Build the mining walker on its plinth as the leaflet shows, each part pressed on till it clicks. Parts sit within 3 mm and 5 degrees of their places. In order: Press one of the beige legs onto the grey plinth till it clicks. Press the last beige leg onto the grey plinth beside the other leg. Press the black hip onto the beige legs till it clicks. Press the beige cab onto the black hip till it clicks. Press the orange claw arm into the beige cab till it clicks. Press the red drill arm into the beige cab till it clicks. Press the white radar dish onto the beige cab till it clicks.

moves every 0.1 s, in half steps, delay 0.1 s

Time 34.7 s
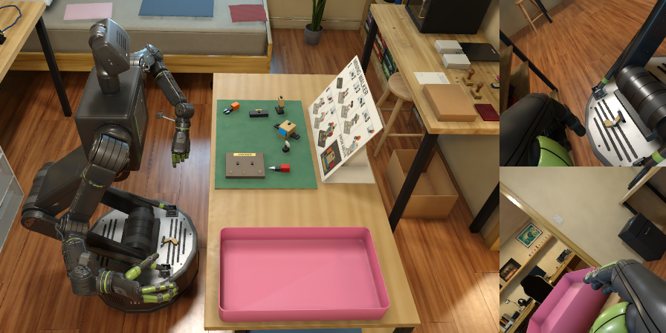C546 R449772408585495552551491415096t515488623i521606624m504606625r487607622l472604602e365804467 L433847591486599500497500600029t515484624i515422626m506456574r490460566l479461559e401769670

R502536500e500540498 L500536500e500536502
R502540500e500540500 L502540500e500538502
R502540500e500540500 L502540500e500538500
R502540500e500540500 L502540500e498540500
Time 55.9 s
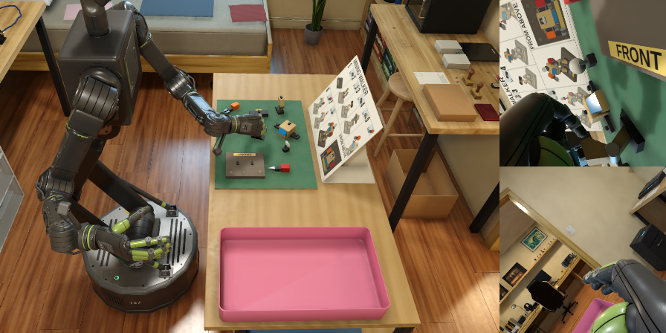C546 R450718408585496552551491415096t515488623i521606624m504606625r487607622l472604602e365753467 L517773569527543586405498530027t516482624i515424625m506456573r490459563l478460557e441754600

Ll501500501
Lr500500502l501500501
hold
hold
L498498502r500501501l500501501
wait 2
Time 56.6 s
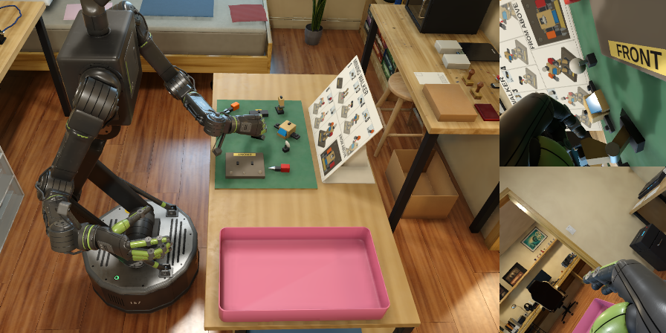C546 R450718408585496552551491415096t515488623i521606624m504606625r487607622l472604602e365753467 L516773569527543586405498530027t516482624i515424625m506456574r490460566l478461559e441754600

hold
L504482508500502500500
L509468518498506500500
L515468531490512502500
L519476539484520503500
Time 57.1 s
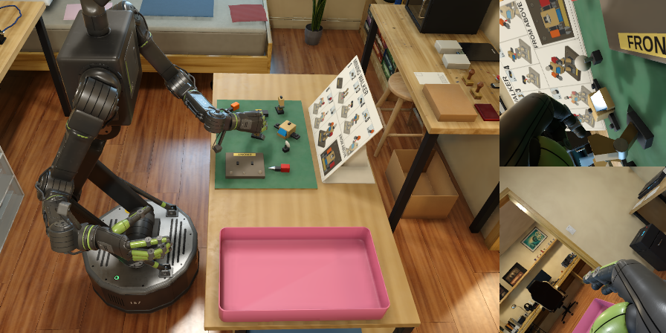C546 R450718408585496552551491415096t515488623i521606624m504606625r487607622l472604602e365753467 L518768572530545585406499534027t516482624i515424625m506456574r490460566l478461560e441753605

L521480545482526503500
L520482547482530505500
L521486545482532507500
L519488543480532507500e489472586
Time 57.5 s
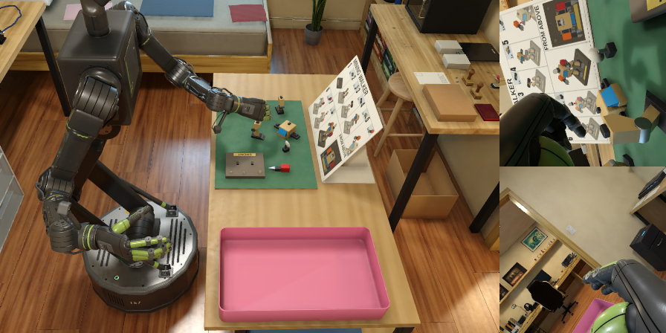C546 R450718408585496552551491415096t515488623i521606624m504606625r487607622l472604602e365753467 L522765579542555573413501549027t516482624i515424625m506456574r490460566l478461560e439751618

L519490541480530507500e489466582
L521490541482530509500
L519490541482532511500
L519492539482532513500
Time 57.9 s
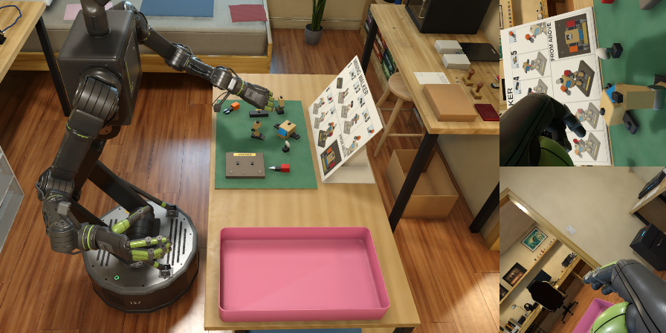C546 R450718408585496552551491415096t515488623i521606624m504606625r487607622l472604602e365753467 L527763588553567553427504568027t516482624i515424625m506456574r490460566l478461560e437744636

L519494539484530513500
L521494541484530513500
L521494541483530515500
L523492541485530518500
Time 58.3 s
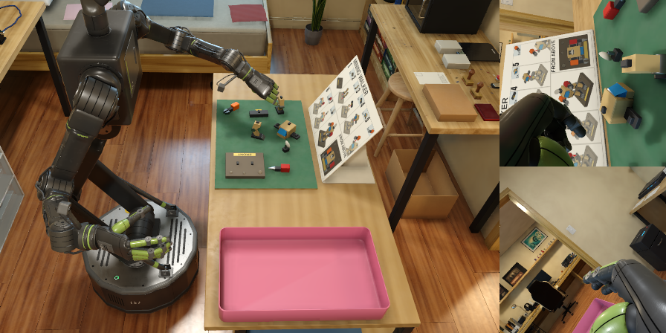C546 R450718408585496552551491415096t515488623i521606624m504606625r487607622l472604602e365753467 L532762596556578528447507584027t516482624i515424625m506456574r490460566l478461560e436729652

L523492543485532518500
L525494543485530516500
L525492541487526516500
L523492537492526514500
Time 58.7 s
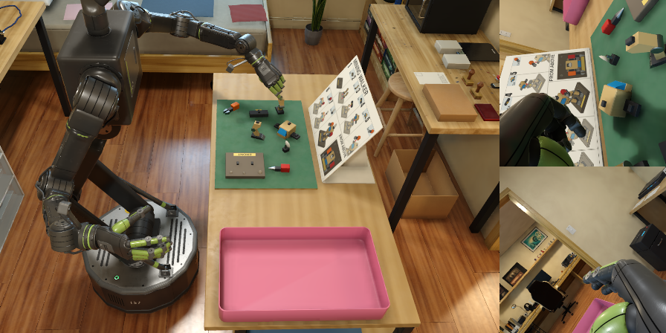C546 R450718408585496552551491415096t515488623i521606624m504606625r487607622l472604602e365753467 L537761604550586510464511593027t516482624i515424625m506456574r490460566l478461560e439721656

L519494531494522512500
L515498525494516508500
L511502516496510506500
L506504512498506504500
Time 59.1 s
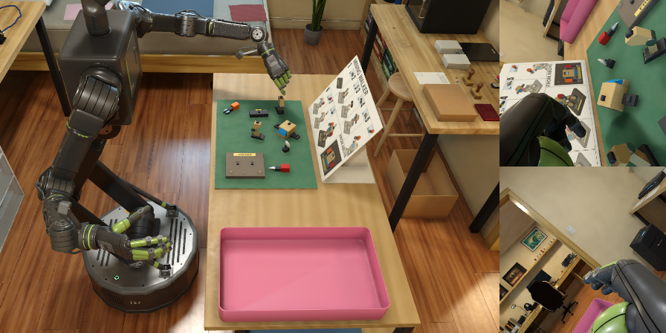C546 R450718408585496552551491415096t515488623i521606624m504606625r487607622l472604602e365753467 L541760611543590497478514597027t516482624i515424625m506456574r490460566l478461560e445720652

L502502506
hold
hold
hold
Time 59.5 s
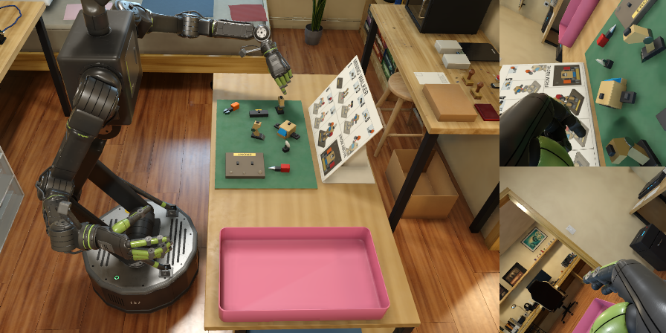C546 R450718409585496552551491415096t515488623i521606624m504606625r487607622l472604602e365753467 L542761612542591495480514597027t516482624i515424625m506456574r490460566l478461560e447720651

hold
L498510498
L498520494502498500500
L498530492
L498534492500498500500
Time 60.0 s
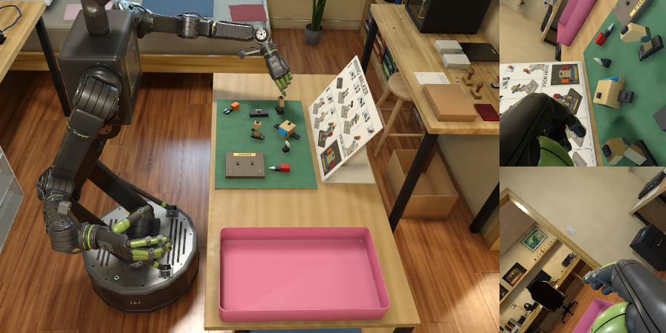C546 R450718408585496552551491415096t515488623i521606624m504606625r487607622l472604602e365753467 L542763612541591496479513597027t516482624i515424625m506456574r490460566l478461560e447721650

L498532494500496500500
L498526498t500496500i500504500
L498518500
L500510500i500504500
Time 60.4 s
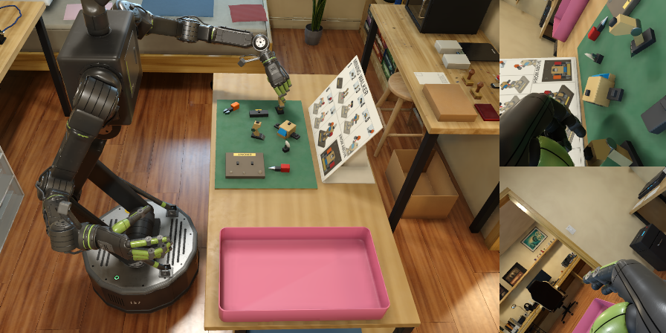C546 R450718408585496552551491415096t515488623i521606624m504606625r487607622l472604602e365753467 L542771611541591497477513597026t516482624i515425625m506456574r490460566l478461560e447724649

Lt499497500i500503500
Lt500487498i501513498m500500498r500500498l501499498
L498498500t500498500i500503500m499500500r501500500l501499500
Lt501489498i501511498m500500499r500500498l501499498
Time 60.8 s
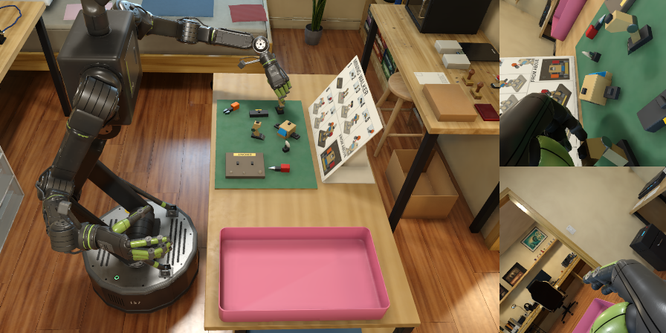C546 R450718408585496552551491415096t515488623i521606624m504606625r487607622l472604602e365753467 L542772611541591497478513597012t515473623i516435624m506456573r490460565l479461559e447724648

Lt502480494i503520493m500500497r500500497l500500497
Lt503472490i505527489
Li504525489m500500497r500500497l500500498
Lt503471489i505527488m500500497r500500497l501499498
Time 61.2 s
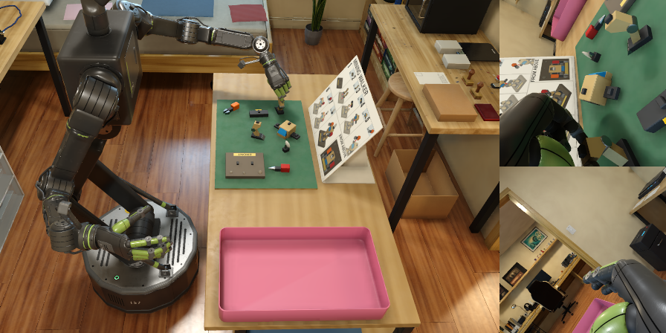C546 R450718408585496552551491415096t515488623i521606624m504606625r487607622l472604602e365753467 L542772611541591497478513597010t516471623i515437624m506456570r490460562l479461556e447724648

Lm500500497l501499498
Lm500500497r500499497l500499498
Li504528488m500500497l500500498
hold
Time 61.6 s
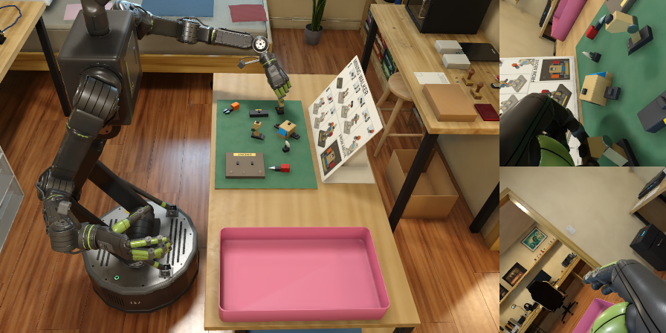C546 R450718408585496552551491415096t515488623i521606624m504606625r487607622l472604602e365753467 L542772611541591497477513597009t516471623i517436624m506456567r490460559l479459554e447724648

Lm500499497r500499498l500499498
L498488500
L498470500
L500446500r499499499
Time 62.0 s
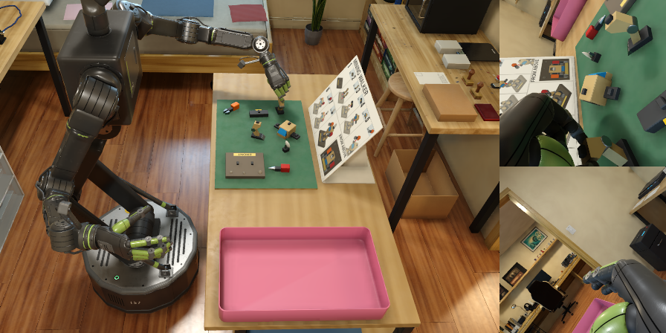C546 R450718408585496552551491415096t515488623i521606624m504606625r487607622l472604602e365753467 L542771611541591497477513597010t515471624i515437624m506456563r490459557l478459551e446724648

L498428498
L492416486
L483414467498504500500e501466518
L472424449
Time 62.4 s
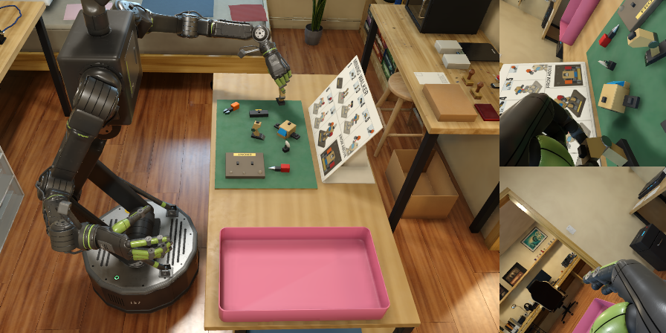C546 R450718409585496552551491415096t515488623i521606624m504606625r487607622l472604602e365753467 L541757609542591497478513597010t515471624i515437624m506455563r490458556l478458551e447719652

L462446429500504502500
L455470416500506502500
L453486410
L453498410500506500500
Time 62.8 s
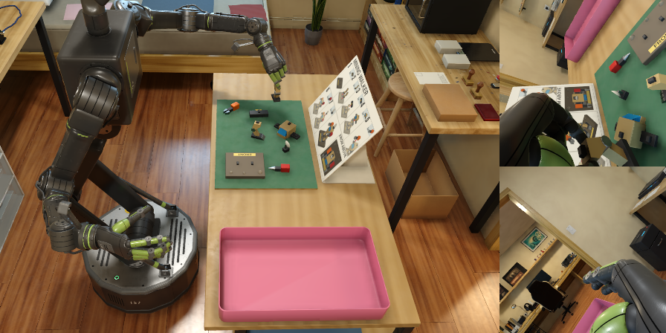C546 R450718408585496552551491415096t515488623i521606624m504606625r487607622l472604602e365753467 L533745592541591495481513597010t515471624i515437624m506455563r490458556l478458551e447715653

L451502408498506502500
L451502412498506502500
L451504412498506502500
L453502410500506500500
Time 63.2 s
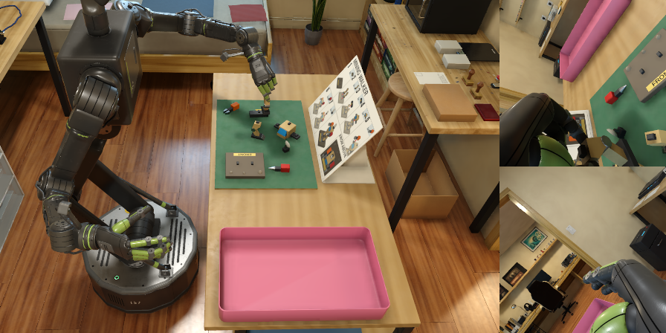C546 R450718408585496552551491415096t515488623i521606624m504606625r487607622l472604602e365753467 L523745574540592493485514598010t515471624i515437624m506455563r490458556l478458551e448718650

L453502410500506500500e525510467
L453502410498506500500
L453502412498506502500
L451508412500506502500
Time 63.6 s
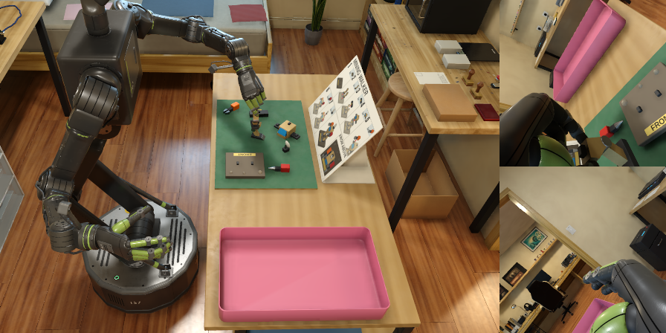C546 R450718408585496552551491415096t515488623i521606624m504606625r487607622l472604602e365753467 L512747551539592491489514598010t515471624i515437624m506455563r490458556l478458551e455722641

L453516412500506500500
L459526423
L466538441500504500500
L477546461
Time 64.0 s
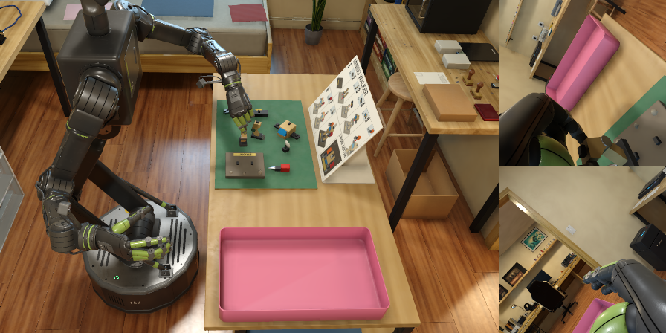C546 R450718408585496552551491415096t515488623i521606624m504606625r487607622l472604602e365753467 L502752533538592490493514599010t515471624i515437624m506455563r490458556l478458551e458728629

L489546484498502500500
L494540496
L500528502
L500516502
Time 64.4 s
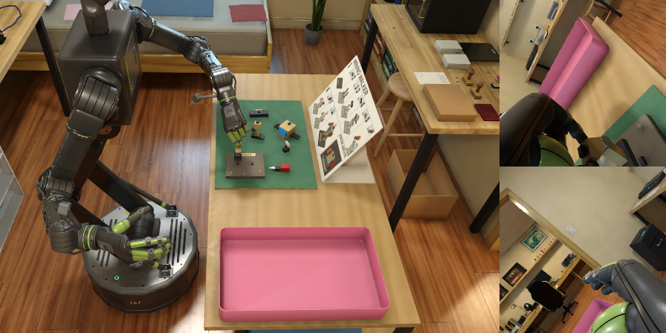C546 R450718408585496552551491415096t515488623i521606624m504606625r487607622l472604602e365753467 L500761529538592489494514599010t515471624i515437624m506455563r490458556l478458551e456732627

hold
hold
hold
hold
L498506502502504498500
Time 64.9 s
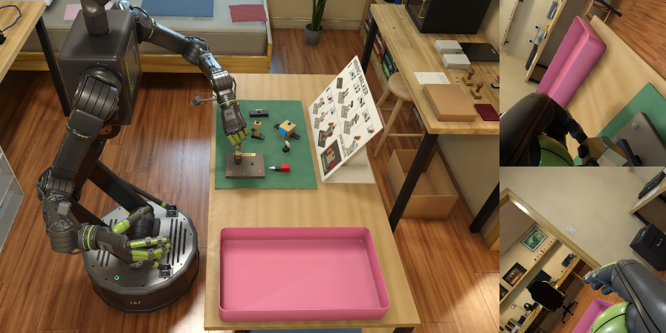C546 R450718408585496552551491415096t515488623i521606624m504606625r487607622l472604602e365753467 L500763529538592489494514599010t515471624i515437624m506455563r490458556l478458551e455733627

L498514502504506498500
L500514502502504498500
L500512502
L498510504
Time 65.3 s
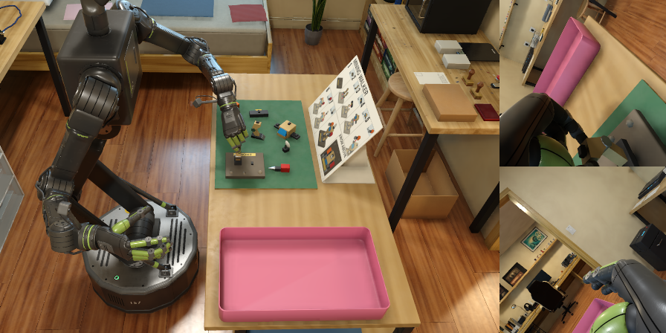C546 R450718408585496552551491415096t515488623i521606624m504606625r487607622l472604602e365753467 L500766529539592490497512599010t515471624i515437624m506455563r490458556l478458551e455733627

L498508502
L500508502
L500506502
hold
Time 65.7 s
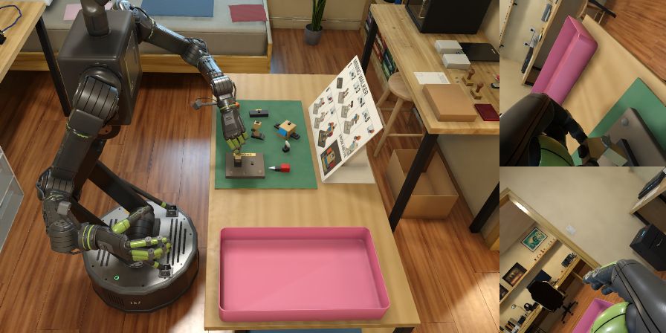C546 R450718408585496552551491415096t515488623i521606624m504606625r487607622l472604602e365753467 L500768529539592490497512599010t515471624i515437624m506455563r490458556l478458551e455734627

hold
hold
L500508500t504466485i506531485r500499500
L502516500500498500500t504465484i506532484
L502522502
